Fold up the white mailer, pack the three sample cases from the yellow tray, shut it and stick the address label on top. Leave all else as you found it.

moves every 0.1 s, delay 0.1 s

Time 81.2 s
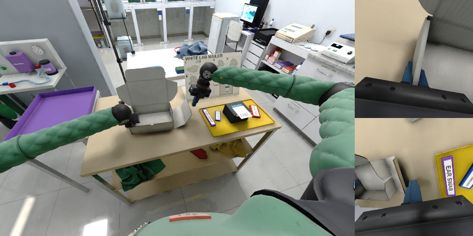C547 R525635396472596494594529518000e651575342 L432653378491588547598500519010e333602281 E486547

R480539495497500515500
R469527493498500515514
R466506492498500513510
R468482493498501511535
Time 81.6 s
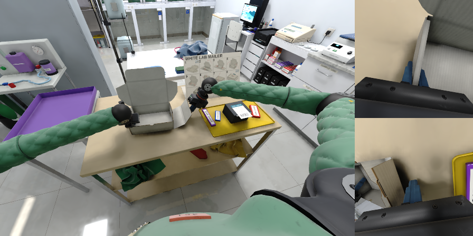C547 R516649394451587490585550517005e652584338 L432653378491588547598500519010e333602280 E486547

R469474494498501512500
R469479494498500513540
R468486493498500511525
R466487493499500508500e485509511
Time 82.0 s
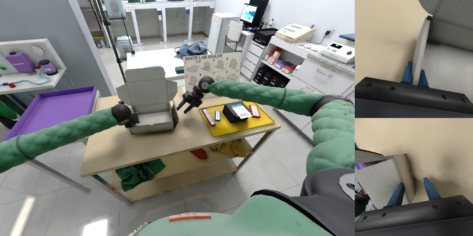C547 R503641392437577488576564514055e649588340 L432654378491587548598500518010e333602281 E486547

R465488493504503504497e484505513
R465490492508507501496e483502514
R474499493510508494500
R485506495511507488500
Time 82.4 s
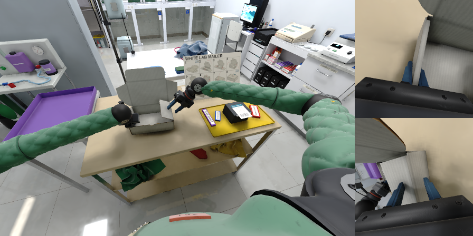C547 R490637389434575497574566514051e644590344 L432654378491587548598500518010e333602280 E486547

R492511498512506485500
R497513499512506485496
R499513500513505485500
R500514500513505484495
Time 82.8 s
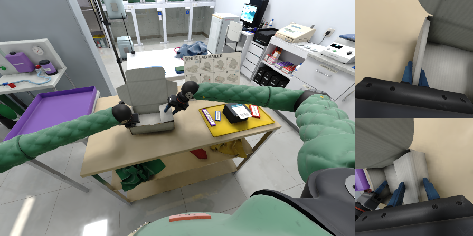C547 R487641389450585516586548517047e637588350 L432654378491587548598500518010e333602281 E486547

R501513499513504484496
R501513499513503485496
R501512500513503485500
R502511500513503485490
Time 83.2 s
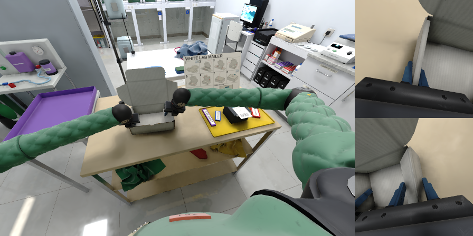C547 R488647389470589535595524519044e630590355 L432654378491587548598500518010e333602281 E486547

R503510500513502485500
R503510500512501486478
R506505500507500491500
R506503500502500497490
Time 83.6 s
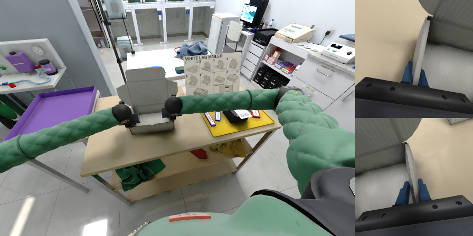C547 R490650390490585552598501519019e621591360 L432654378491587548598500519010e333602281 E486547

R505501500500500500491
R504500500499499500492
R503500500499499500492
R502499500499500499493
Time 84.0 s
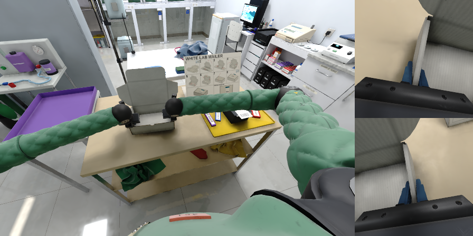C547 R491650390490585552598500519012e621591360 L432654378491587548598500518010e333602281 E486547

R502499500500500499494
R501499500500500500495
R501499500499500500495
R501499500499500500495
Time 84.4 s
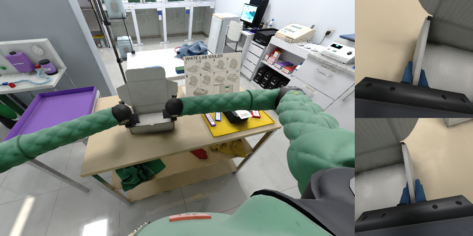C547 R491651390490585552598500519009e622591360 L432654378491587548598500518010e333602281 E486547

hold
R501499500500499500500
hold
R501501500500499500506
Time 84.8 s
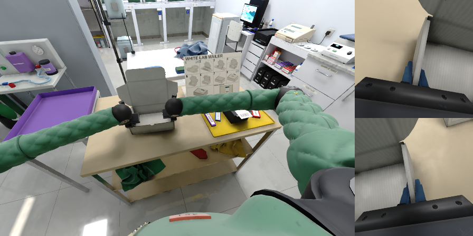C547 R491651390491585552598500518009e621591360 L432654378491587548598500518010e333602281 E486547

R501505499
R501509499
R501513500499499500506
R501515500
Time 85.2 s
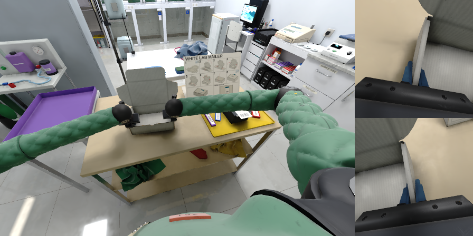C547 R491652390491585553598500518009e621591360 L432654378491588548598500518010e333602281 E486547

R501516500
R501516501
hold
R500513502503499501506
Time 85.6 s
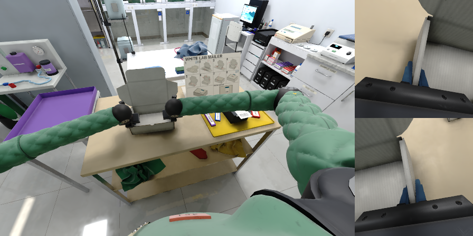C547 R491653390491586550598500518010e621592360 L432654378491588547598500518010e333603282 E486547

hold
hold
hold
hold
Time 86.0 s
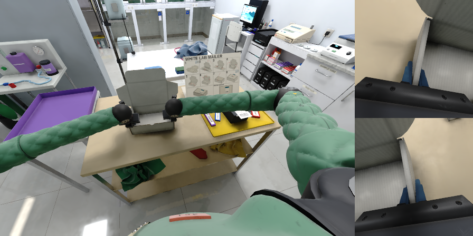C547 R491653390491586550598500518010e621592361 L432654379491588548598500518010e333603282 E486547

R500510502 L499506501
R500508502 L499497501506500501516
R500507502 L499492501
L499488501
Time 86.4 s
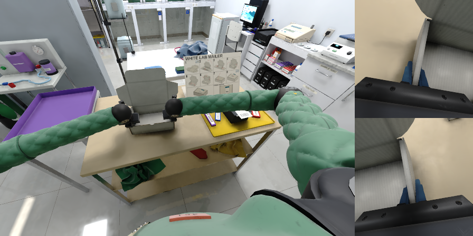C547 R491653389491586549598500518009e621592360 L432653378491587548598500518010e333602281 E486547

hold
L500495499
hold
hold
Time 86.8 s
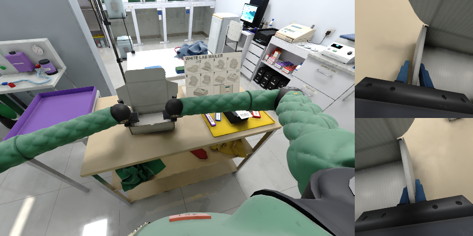C547 R491653389490586549598500519009e622592359 L432650378490585552598500518026e333602280 E486547

hold
hold
hold
L501500499
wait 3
L501486498
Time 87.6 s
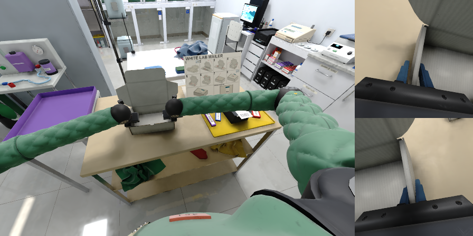C547 R491653389490586549598500519009e622592359 L432650378490585552598500518026e333602279 E486547

L501472497500500499500e499488506
L500465496498500496500e494483503
L497466497497501493500
L491469500495502489500
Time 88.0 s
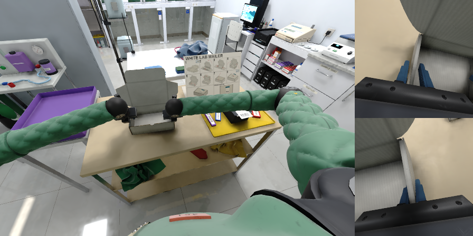C547 R491653389490586549598500519009e622591359 L432639377493586551598497518026e331597280 E486547

L483472503493503485497
L476479505492503483500
L472485507492503482500
L470491509492503483497
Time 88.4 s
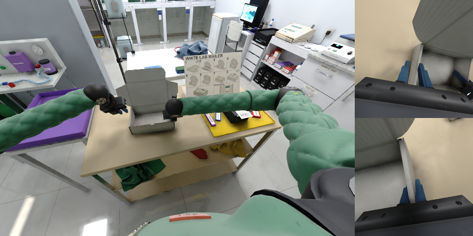C547 R491653389490586549598500519009e622591359 L424629378514590542596477516023e325591272 E486547

L469493511492503483500
L470494514493503483497
L473495517493503483500e498501494
L478497522493503483497e504505505
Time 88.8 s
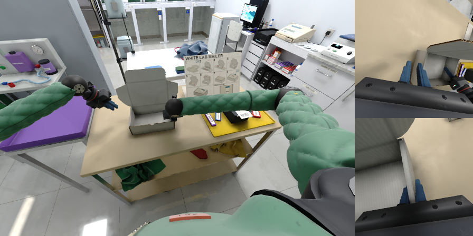C547 R491653389490586550598500519009e622591359 L411626383538587531588456515017e320589263 E486547

L485499527493503483500
L495501531492503483497
L504502531492503483500
L516502526493503483497
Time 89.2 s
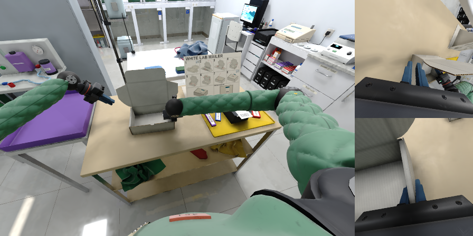C547 R492653389490586550598500519009e622592359 L406627395561577519575437518011e323593267 E486547

L525503520493503483500
L531502512493503483497
L531500502493503484500e519520518
L520497484497500491500
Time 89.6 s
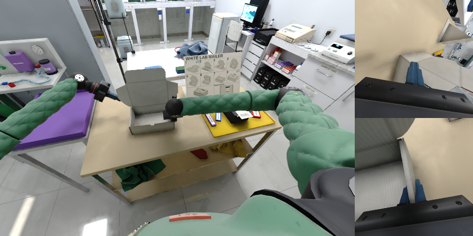C548 R492653388491586550598500519009e622591359 L416628402579561508558422522000e332602277 E486547

L509493469501497498500
L507493465503495501500
L513494473504494501500
L522496482504494501500
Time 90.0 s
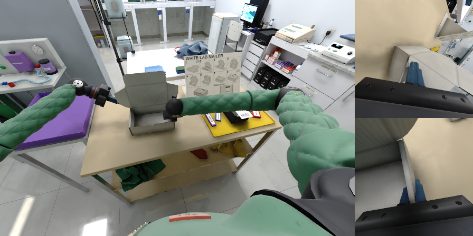C547 R491653389489586550598500521010e622591359 L421626392581558513554419524000e329603270 E486547

L527497488504495502500
L530498495503495502500
L530499502503495502500
L530501508503495501500e509504516
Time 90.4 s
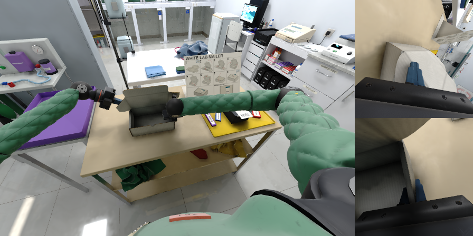C547 R491653388488587549597501522010e623591359 L431625388578559523554419524000e327603266 E486547

L528503512503496501500
L528506515503497501500
R497508502503500499506 L527507515502497500500
L516504514
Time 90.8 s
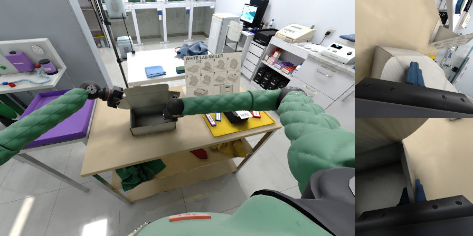C547 R492653389489586549598501520010e623591359 L439626394574559530555420524000e329603271 E486547

L506501510
L503500505
L499499500
L492497488499501500500
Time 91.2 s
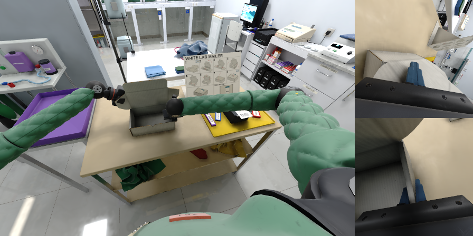C547 R491653389489586549598500521010e622591359 L442627398574559531554419524000e332605275 E486547

L484495476498504499500
L477495475497505498500
L471497479496506498500
L468499490495507498500
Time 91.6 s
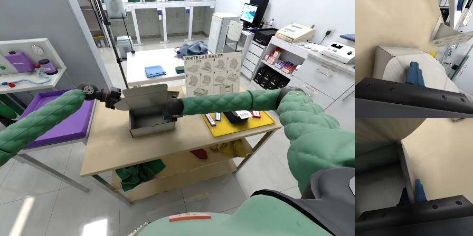C547 R491653388488587549597501522011e623591359 L435625390577558526554419524000e328604269 E486547

L468501498495508498500e499497501
L481500501496505499500e502498505
L494499501e503500506
hold
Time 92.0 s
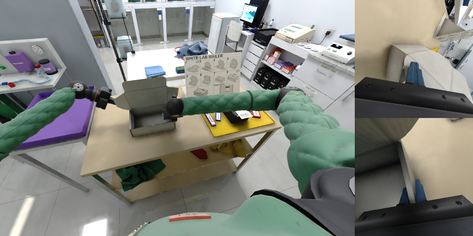C547 R491653389489586549598501521011e623591359 L424626388580557516553419524000e327603266 E486547

hold
hold
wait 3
L502498500
hold
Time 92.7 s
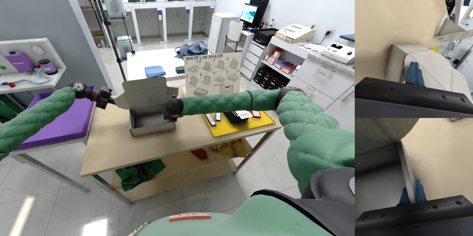C547 R491653389489586549598500521010e622591359 L424626389580558516554419524000e326603266 E486547

hold
L501499499
R502504502503501500515 L497499500
R502496502503501500512 L491499503
R501491505504500500500 L488500505505501501500
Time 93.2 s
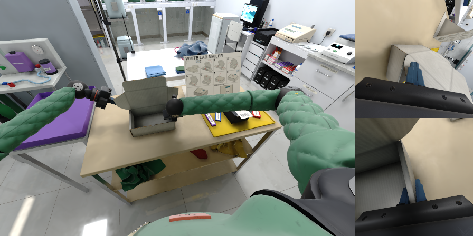C547 R491653388489586549598500520016e622591359 L423626389580558516554419524000e326602266 E486547

R497492509503496500500 L489502505512502502500
R495495514502495500477 L493502503513502503500
R494498521 L497500501508501502500
R496500519
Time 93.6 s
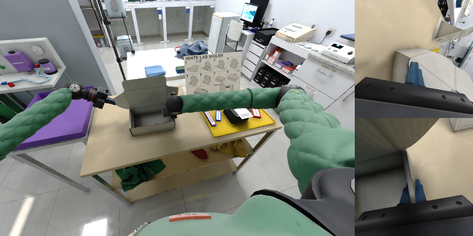C548 R490650393487585551597499525009e622589359 L419626391579557522556418512000e326603263 E486547

R498500511
R501501502
R502504500
R502508500
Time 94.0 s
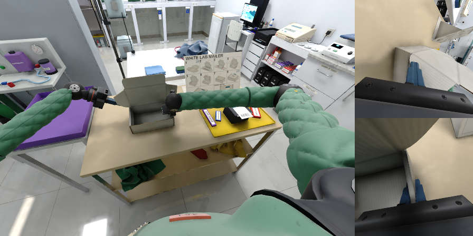C548 R489651397487585551597500525009e621589360 L419627391579557523556418511000e326604262 E486547

R502512500
R502516500
R502519499
R502518500
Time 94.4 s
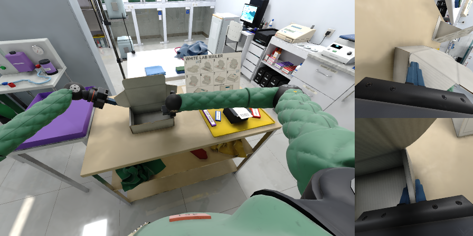C547 R489652398487585551597500526010e621590361 L419627392579557523556418511000e326604263 E486547

R502516500
hold
hold
L502500494506498501500
